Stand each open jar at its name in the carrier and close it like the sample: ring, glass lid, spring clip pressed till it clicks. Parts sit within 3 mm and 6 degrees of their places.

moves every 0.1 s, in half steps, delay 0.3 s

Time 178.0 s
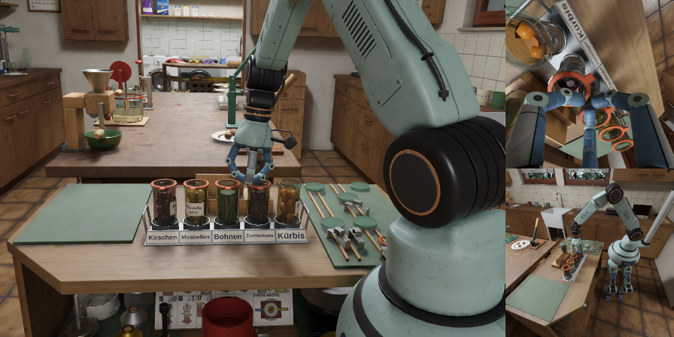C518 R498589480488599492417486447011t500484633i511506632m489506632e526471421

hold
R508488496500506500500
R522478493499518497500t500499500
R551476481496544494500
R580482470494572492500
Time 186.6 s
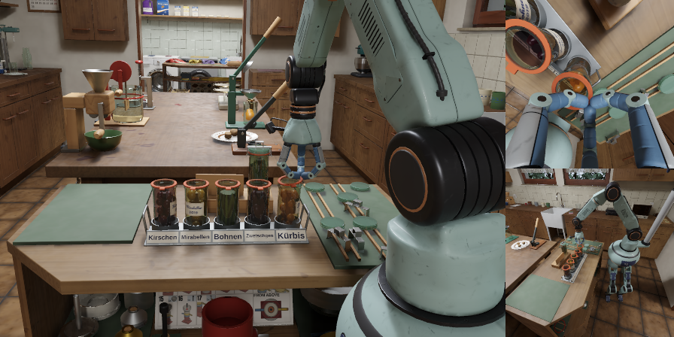C518 R531588490503600497591499542004t500489632i508505632m492505632e537469425

Rt500495500i504502500m496502500
Rt500497500i504502500m496502500
Rm497502500
Ri502501500m498501500
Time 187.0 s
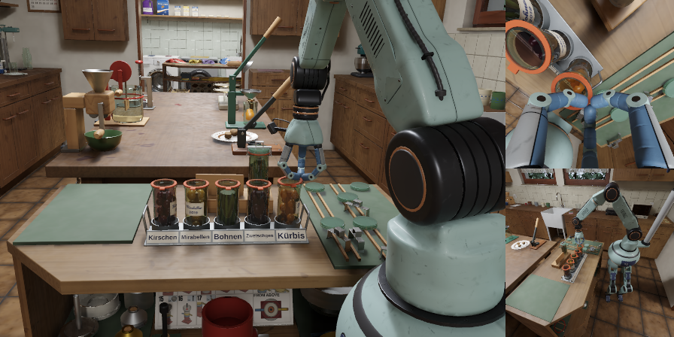C518 R531589490499600495591503542006t500488632i509505632m491505632e538470427

hold
hold
R500488500m499500500
R500476500
R500470500
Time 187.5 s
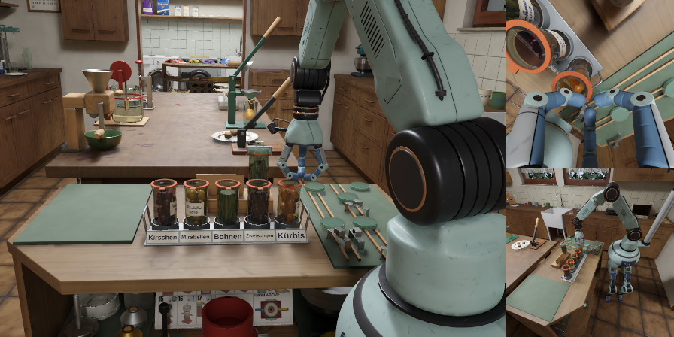C518 R531589490499600495591503541014t500484632i514507632m487508632e538470427

R501472498
R501484498
hold
hold
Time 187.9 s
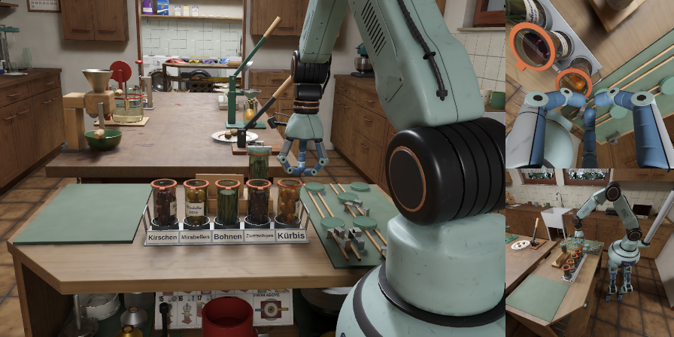C518 R531585490499600495591503542015t500484632i514508632m486508632e538468425

Rt500499501i500501501m500500501
Rt500492507i507504507m493504507
Rt500476514i524514516m476514515
Rt500452515i543525515m458525515
Rt500446507i543525507m457525507
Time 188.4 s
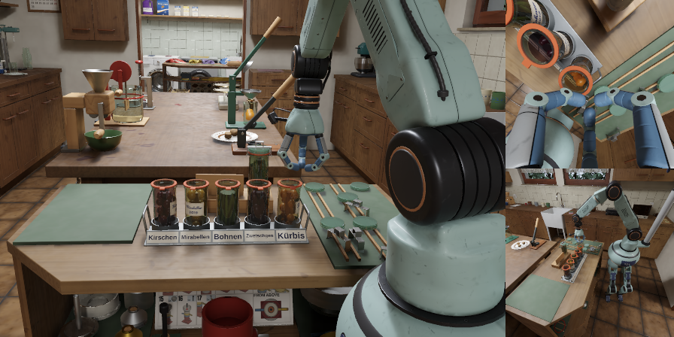C518 R531583490499600495591503542015t500484632i514508632m486508633e539468424

Rt500461499i534520498m466520498
Rt500481496
Rt500494498m492505498
hold
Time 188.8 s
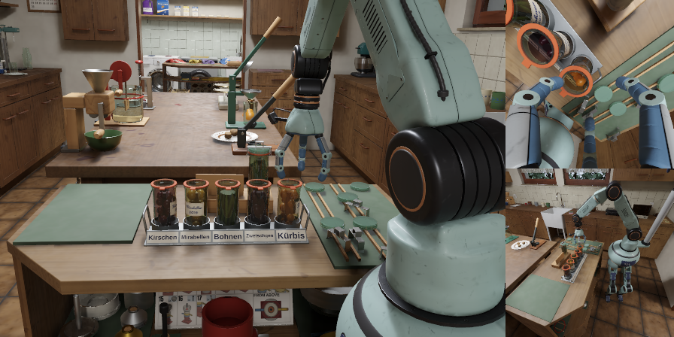C518 R531583490499600495591503541107t500437650i553530650m447530650e539468424

hold
R508490501502496501500t500506501i495497500m505497500
R521484501502492501500t500514500i489494500m510494500
R549492500502480501500i490494500m509494500
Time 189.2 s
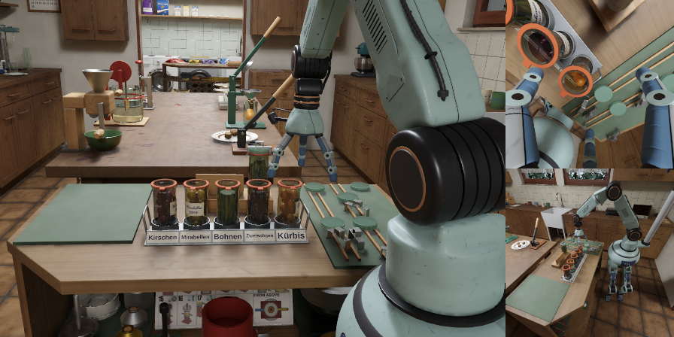C518 R531583490499600495591503541142t500418646i571541647m429541647e539468424

R577508498502468501500t500509500i490494500m509495500
R596522499504462501500t500505500i490494500m509495500
R604532499504458499500t500504500i490494500m509495500
R604540499504458499500t500505500i490494500m509495500
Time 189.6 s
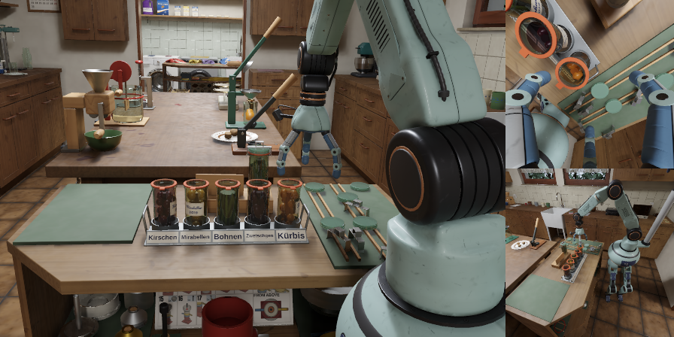C518 R536581490499600496587503548124t500431647i561535647m438536647e541466422

R597546499504462499500t500506500i490494500m509495500
R583556498503466497500t500508500i490494500m509494500
R563562500503474497500t500508500i490494500m509494500
R536552500503484499500t500509500i496498500m509495500
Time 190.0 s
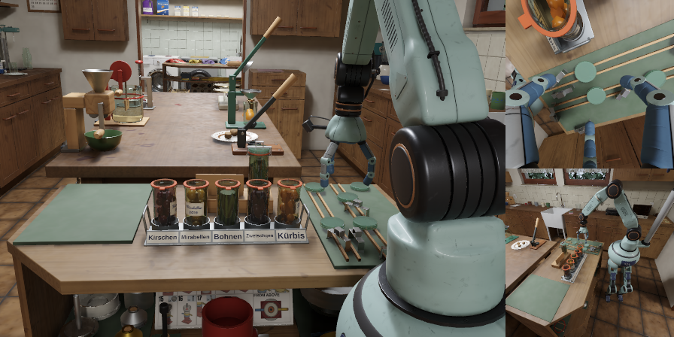C518 R557587489499600498569502572103t500437647i549528647m449530647e551467426

R515536499t500508500i496498500m504498500
R503518499t500508500m504498500
Rt500503500i494497499m506497499
Rt500514497i480488494m522488494
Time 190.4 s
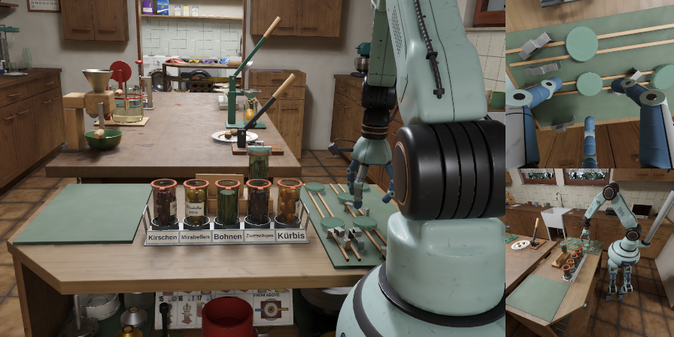C518 R571599489499600500554500584079t500447647i538522647m460523647e558471433

Rt500505499i496497499m505497499
Rt500501500i506504501m494503501
hold
hold
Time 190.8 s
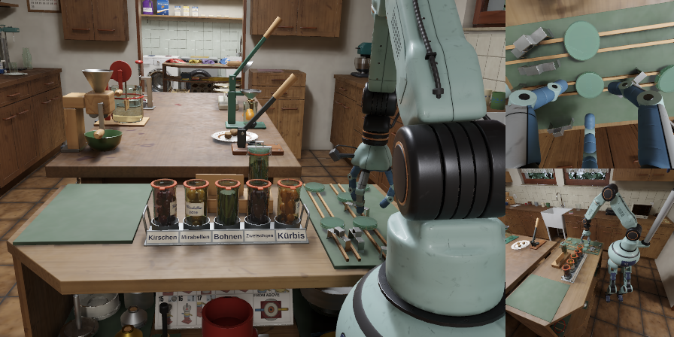C518 R572601489499600500553500585059t500457646i530517645m470518646e558472434

hold
hold
hold
R502512501
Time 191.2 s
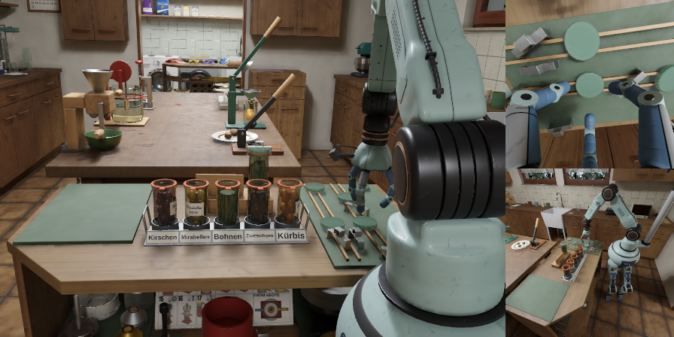C518 R571601489499600501553500585066t500458646i535521646m465520646e558472434

R502526501498500499500
R502544501
R500556500
R500548500
R500530500
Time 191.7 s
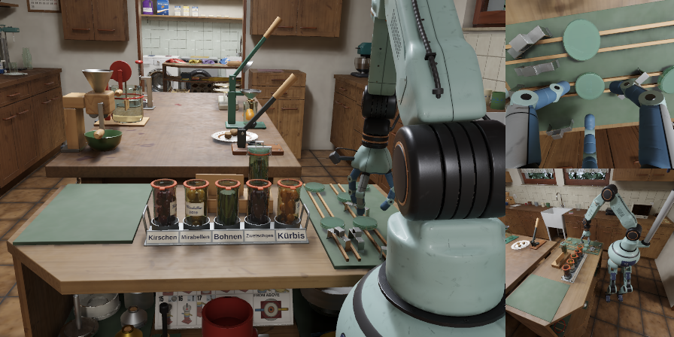C518 R572604489500600500553500585067t500458646i536521646m464521647e558474436

R501516498
hold
R500500500
Rt500504500i496497500m504498500
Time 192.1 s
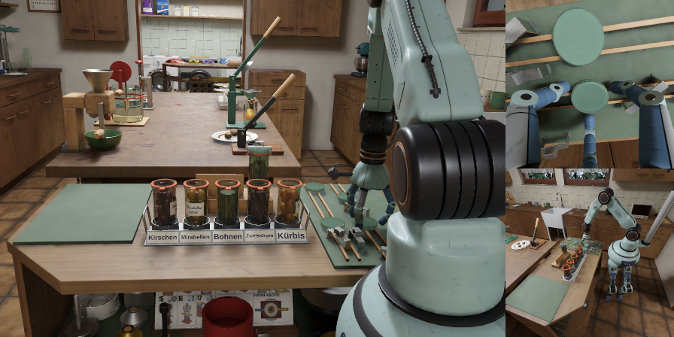C518 R572614489500600499553501585067t500458646i536521646m464521647e559479441

hold
Rt500504500m504498500
Rt500504500i496498500m504498500
Rt500504500i496498500m504497500
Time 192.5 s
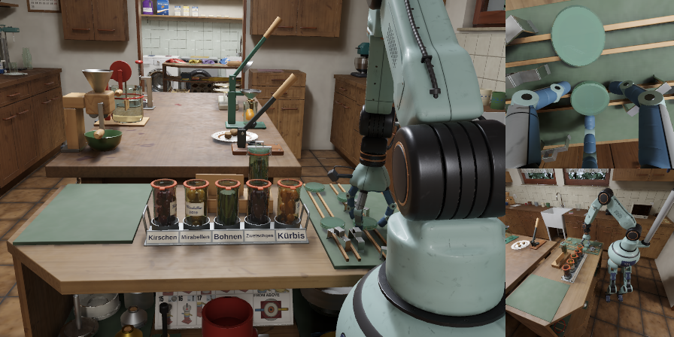C518 R572614489500600500553500585063t500460646i534520646m466520647e559480441

Rt500504500i501500500m500499500
Rt500502500i497498499m503498499
Rt500506499i491495498m509495498
Rt500510497i486492496m515492495
Ri485492496m515492495
Rt500510497
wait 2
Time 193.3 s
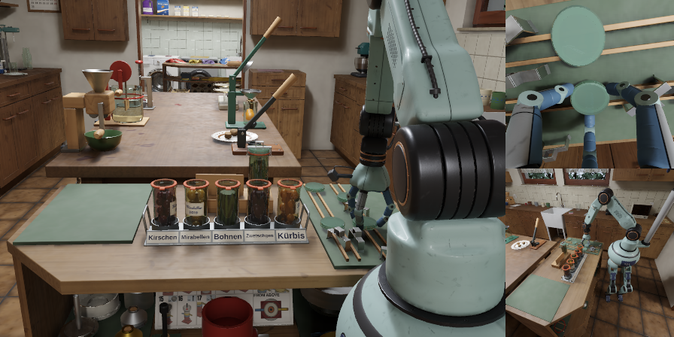C518 R572614489500600500553500585054t500465647i531517646m469518647e559480441

R500482500
R498460499500498500500
R489428501500494500500
R475404500500490500500
R448400499500480500500
